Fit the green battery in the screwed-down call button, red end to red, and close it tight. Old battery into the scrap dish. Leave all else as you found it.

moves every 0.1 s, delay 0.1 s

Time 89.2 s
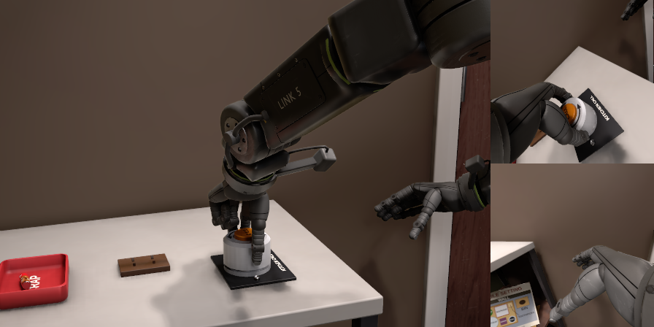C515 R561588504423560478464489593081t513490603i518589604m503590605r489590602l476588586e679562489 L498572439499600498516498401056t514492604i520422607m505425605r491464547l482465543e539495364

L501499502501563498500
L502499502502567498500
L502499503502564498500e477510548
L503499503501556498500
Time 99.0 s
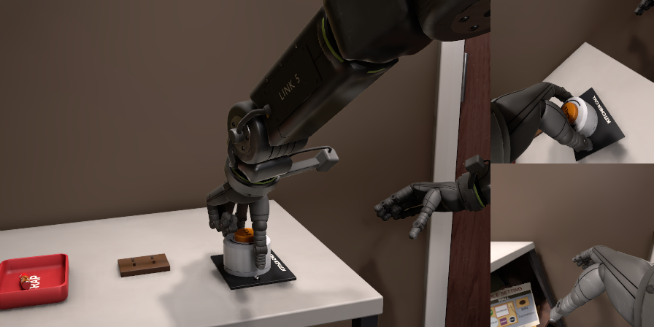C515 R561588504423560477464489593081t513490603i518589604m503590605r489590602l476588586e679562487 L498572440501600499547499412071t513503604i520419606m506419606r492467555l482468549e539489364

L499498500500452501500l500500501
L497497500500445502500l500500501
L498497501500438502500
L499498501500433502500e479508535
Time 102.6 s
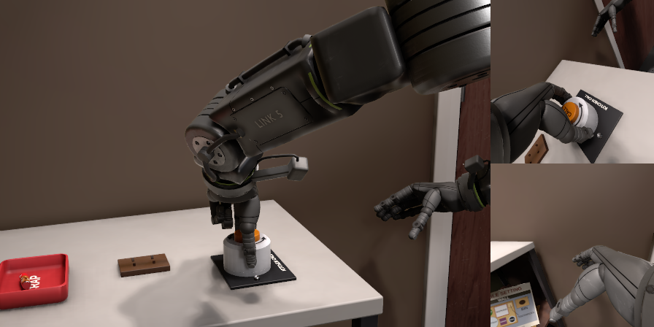C515 R561588504423560477464489593081t513490603i518589604m503590605r489590602l476588586e679562488 L497572440500600500486500401051t524492604i518427605m503429605r491465548l482466543e537500368

L503499500500534500500t483473494i501517498
L501498500500494500500t479473494m504514497r500499499e501498498
Lt475474494m505515497
Li501514499m504515497
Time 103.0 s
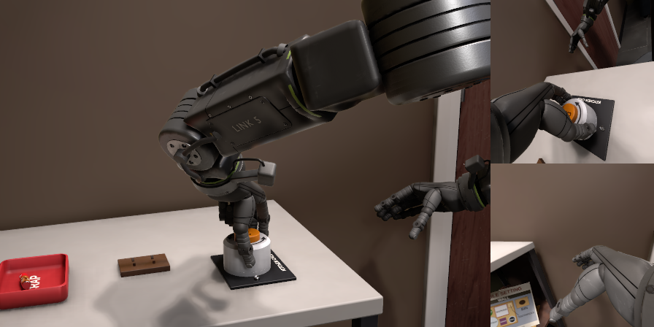C515 R562588504423560477464489593081t513490603i518589604m503590605r489590602l476588586e679562487 L498572440501600500471500404050t525490604i519428605m503428605r492464547l482465543e536500369

L497499500500497501500
L497499501
L497499501500500501500t489481497i499508500m501511498
L496499502500498502500t497496500i499502500m500503500
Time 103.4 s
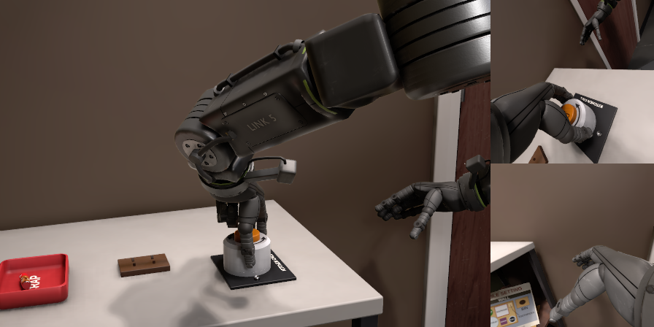C515 R562588504423560477464489593081t513490603i518589604m503590605r489590602l476588586e679562487 L498572440501600500479500402051t520491605i521429605m505427605r491464547l482465543e536500368

L495499502500496502500t500501500i500499500m499499500
L496499502500495502500t499501500i499499500m499499500
Lt497501500i499498500m499498500
Lt497501500i499498500m500497500
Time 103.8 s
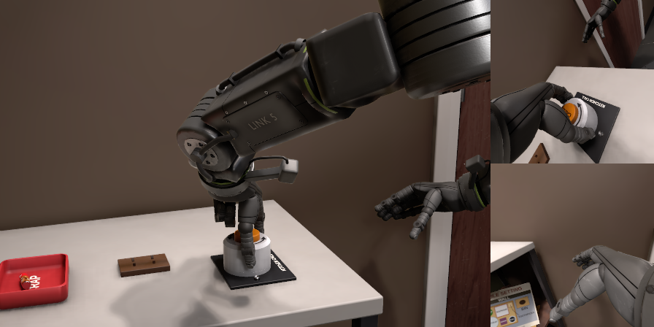C515 R562588504423560478464489593081t513490603i518589604m503590605r489590602l476588586e679562487 L497572440500600500483500402055t523494604i521426605m504426605r491464547l482465543e537500368

L500496501500499500500t495507500i500494500m500493500r500500501l500500501
L501487500t491513500i500489500m501489500r500503503l500501503
L502477500500497500500t491516498i499489500m501488500r500501504l500501502
L501468500501490502500t495510498i499492499r500501503l501501504
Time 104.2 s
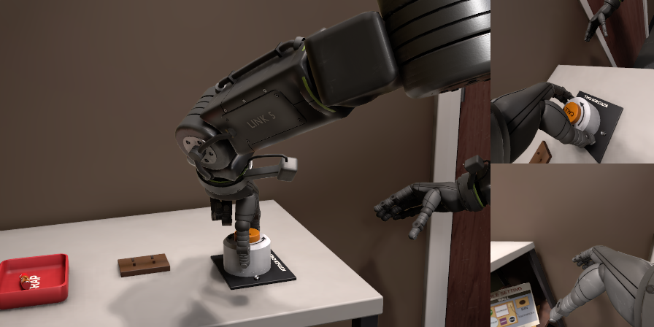C515 R561588504423560477464489593081t513490603i518589604m503590605r489590602l476588586e679562487 L497571440499600500485500401071t518502605i521419606m504418606r492465548l482465544e537499367

L500465501503483506500t498503499r500499504l500500503
L499470500508478512500
L499477500511477517500l500500501
L499482500513478519500r500500501l500500501
